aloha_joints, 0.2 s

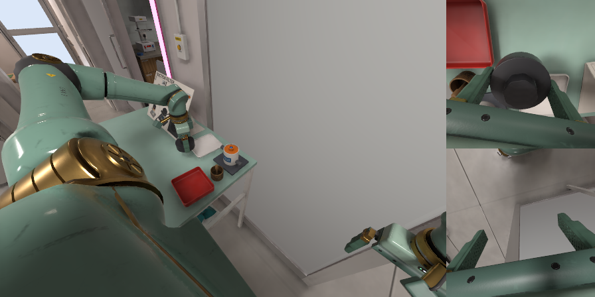R joints 93 34 -96 116 -126 102 -130, 395 -115 166, 0 0 -100, 0 100 0, 110. L joints 28 102 -48 104 -107 76 145, 315 558 133, 0 1 -100, 33 94 1, 82. Torso joints 387. Base. Head 49 43. Camera 104 62 579, 48 55 -68, 75 -66 0
[0.491, 1.773, -0.830, 1.809, -1.862, 1.329, 2.533, 0.74, 1.626, 0.599, -1.677, 2.016, -2.195, 1.773, -2.269, 1.00, 0.387, 0.000, 0.000, 0.000, 0.851, 0.752]

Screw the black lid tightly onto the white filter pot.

[0.496, 1.606, -0.643, 1.799, -2.074, 1.594, 2.677, 0.65, 1.626, 0.599, -1.677, 2.015, -2.194, 1.773, -2.270, 1.00, 0.386, 0.000, 0.000, 0.000, 0.850, 0.752]
